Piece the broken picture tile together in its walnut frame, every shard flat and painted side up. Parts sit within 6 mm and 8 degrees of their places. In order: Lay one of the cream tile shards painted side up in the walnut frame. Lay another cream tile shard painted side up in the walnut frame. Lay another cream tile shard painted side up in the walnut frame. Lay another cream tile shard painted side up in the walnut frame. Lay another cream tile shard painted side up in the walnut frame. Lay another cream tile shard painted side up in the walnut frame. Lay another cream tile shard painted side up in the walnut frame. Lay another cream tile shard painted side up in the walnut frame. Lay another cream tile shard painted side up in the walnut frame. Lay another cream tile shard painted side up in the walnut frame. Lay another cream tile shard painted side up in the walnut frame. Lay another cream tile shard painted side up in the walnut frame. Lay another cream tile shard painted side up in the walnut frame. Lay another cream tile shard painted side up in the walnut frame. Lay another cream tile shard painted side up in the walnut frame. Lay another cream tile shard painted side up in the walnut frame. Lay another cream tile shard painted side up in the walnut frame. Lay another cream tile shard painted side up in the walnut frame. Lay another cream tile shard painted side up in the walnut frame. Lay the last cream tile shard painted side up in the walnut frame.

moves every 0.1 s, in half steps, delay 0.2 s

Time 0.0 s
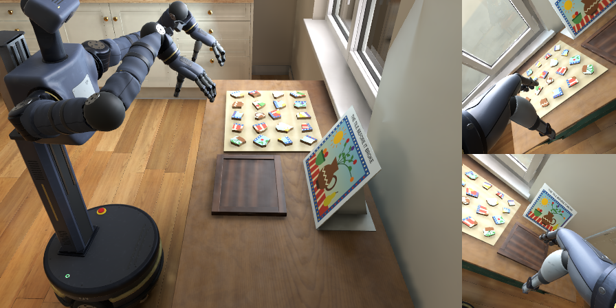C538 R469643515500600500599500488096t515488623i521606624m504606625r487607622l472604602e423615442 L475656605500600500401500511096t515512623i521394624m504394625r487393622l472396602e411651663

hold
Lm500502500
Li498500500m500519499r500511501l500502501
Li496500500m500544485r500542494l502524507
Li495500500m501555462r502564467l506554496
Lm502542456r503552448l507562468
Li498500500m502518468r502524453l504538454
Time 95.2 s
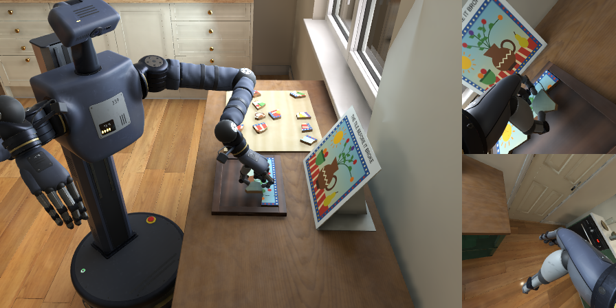C538 R408644394500600500576500435096t515488623i521606624m504606625r487607622l472604602e321635395 L518712480501600500405500530024t516480607i516427608m506455563r490458556l478458551e510658567

hold
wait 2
L497502503500498500500
L497506503500494500500
L497510503
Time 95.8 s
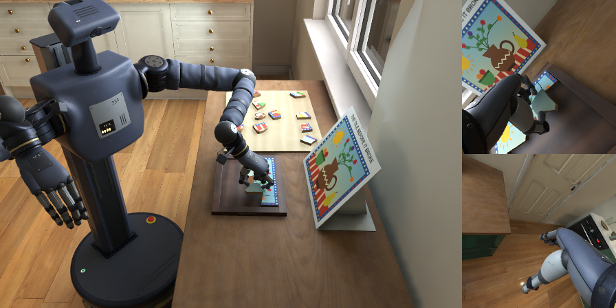C538 R408644394500600500576500435096t515488623i521606624m504606625r487607622l472604602e321635395 L518712480501600500405501530024t516480607i516427608m506455563r490458556l478458551e511658567

L499510501
L501508501
L503508503
L503508503
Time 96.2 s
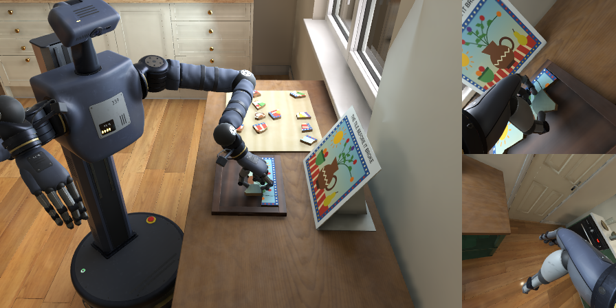C538 R408644394500600500576500435096t515488623i521606624m504606625r487607622l472604602e321635395 L518715480501600500404501528024t516480607i516427608m506455563r490458556l478458551e510659567

L501506501
L501506501
L502506504
hold
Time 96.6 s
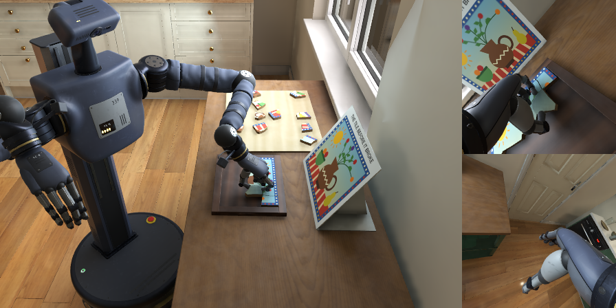C538 R408644394500600500576500435096t515488623i521606624m504606625r487607622l472604602e321635395 L519716481501600500404501528024t516480607i516427608m506455563r490458556l478458551e510660567

hold
hold
Lt499496499i501505498r500499500
Lt500499500i501502500r500499500
Lt500501500i500499500r500501500
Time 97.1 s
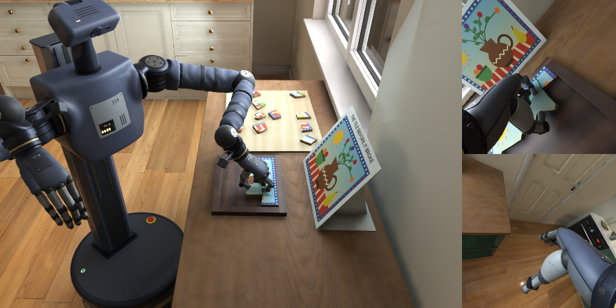C538 R408644394500600500576500435096t515488623i521606624m504606625r487607622l472604602e321635395 L519717481501600500404501528024t516480607i516427608m506455563r490458556l478458551e510660567

Lt499502500i500498500r500501500
hold
Lt500502500
hold
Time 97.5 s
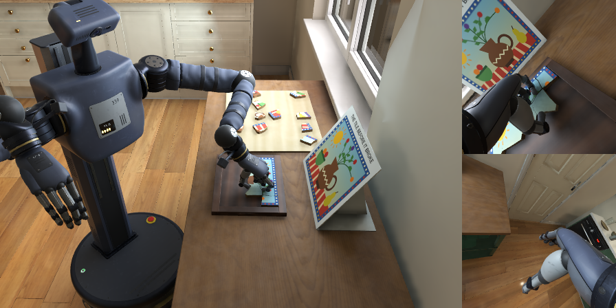C538 R408644394500600500576500435096t515488623i521606624m504606625r487607622l472604602e321635395 L519717481501600500404501528027t515482607i517425607m506455563r490458556l478458550e510660567

Li500499500
Li499499500
Li499498500
Li499499500
L500498500
L500482500
L501466501m500501502r500500502l500501501
L505460512500502500500t500499500i500501500m500501506r500501504l501503503
L512462529500506500500t500501500i500498500r500503504l500501504e498470538
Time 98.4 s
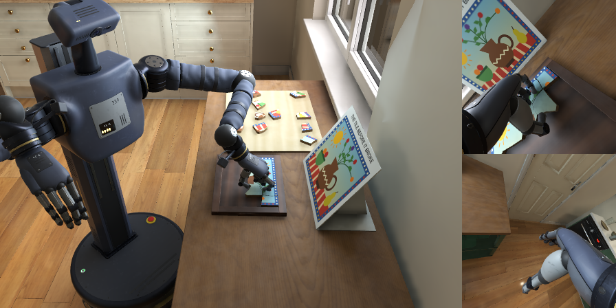C538 R408644394500600500576500435096t515488623i521606624m504606625r487607622l472604602e321635395 L519715481501600500404501528029t516483607i516423607m506455563r490458556l478458550e510660567

L522464551500508500500m500500506r500501506l500501503
L530468572499510501500m500500506l500500506
L541474590500514503500
L552482605501518501500r500500502
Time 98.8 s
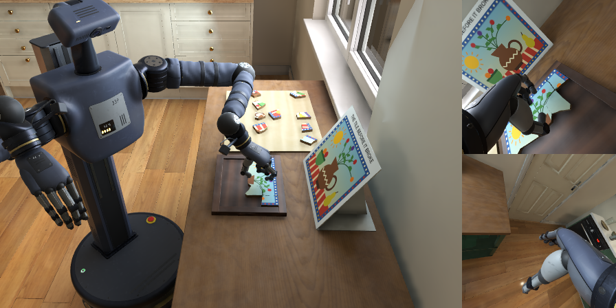C538 R408644394500600500576500435096t515488623i521606624m504606625r487607622l472604602e321635395 L521707487501600500405501531029t516483607i516422607m506456569r490460561l478460554e509654575

L564490612500520500500r500500502
L571498613500522500500m500500501
L579500613500522500500
L585500610500522500500
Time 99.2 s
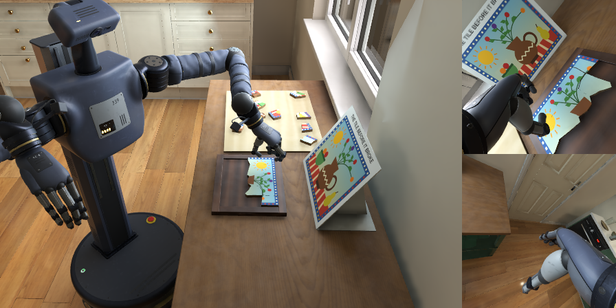C538 R408644394500600500576500435096t515488623i521606624m504606625r487607622l472604602e321635395 L532703509500600500410500543030t516484607i516422607m506456574r490460565l478460559e499649600

L589504605500520500500
L591510599500520500500
L592516589500520500500
L588522578500520500500
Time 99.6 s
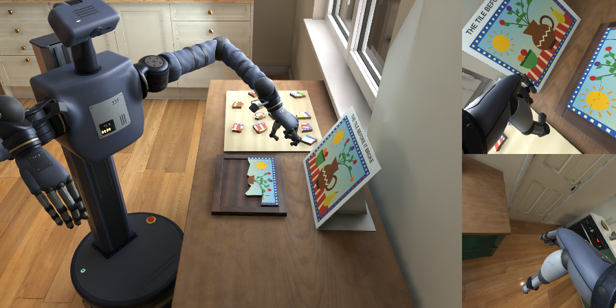C538 R408643394500600500576500435096t515488623i521606624m504606625r487607622l472604602e321635395 L550703532500600500418500557030t516484607i516422607m506456574r490460565l478460559e488644614

L578526563500516500500
L564528549500512500500
L546528533501510499500
L530526521
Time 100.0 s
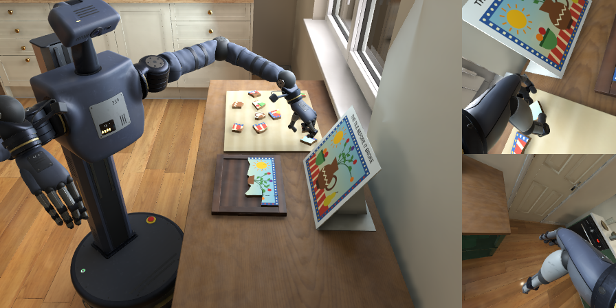C538 R408644394500600500576500435096t515488623i521606624m504606625r487607622l472604602e321635395 L569708550499600500426499567030t516484607i516422607m506456574r490460565l478460559e489645612

L513516509
hold
hold
hold
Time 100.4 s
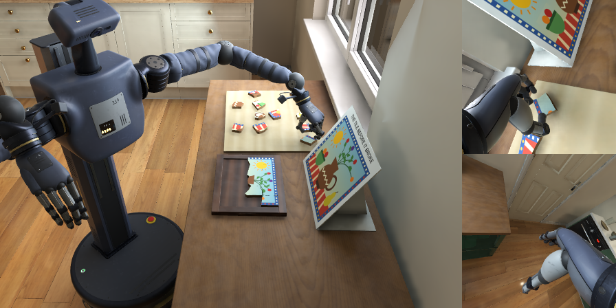C538 R409644394500600500576500435096t515488623i521606624m504606625r487607622l472604602e321635395 L576713555500600500429499570030t516484607i516422607m506456574r490460565l478460559e492648609

L500510500500502500500
L499520501
L497522500
L499518499
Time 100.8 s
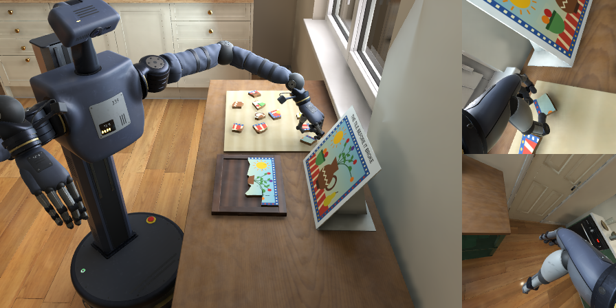C538 R408644394500600500576500435096t515488623i521606624m504606625r487607622l472604602e321635395 L576713555500600501429500571030t516484607i516422607m506456574r490460565l478460559e492648609

L500512500
L500508500
hold
hold
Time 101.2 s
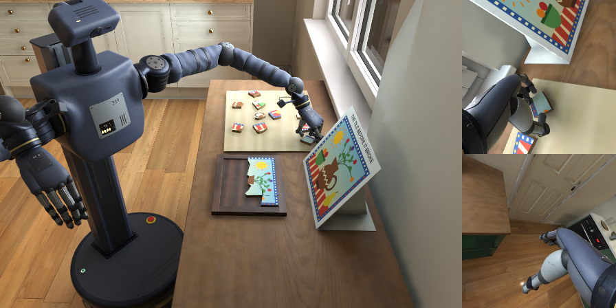C538 R408644394500600500576500435096t515488623i521606624m504606625r487607622l472604602e321635395 L576717555500600501430499571030t516484607i516422607m506456574r490460565l478460559e493649608

Lt500496499i500504500
Lt500495499i500505500
hold
Lt500498500
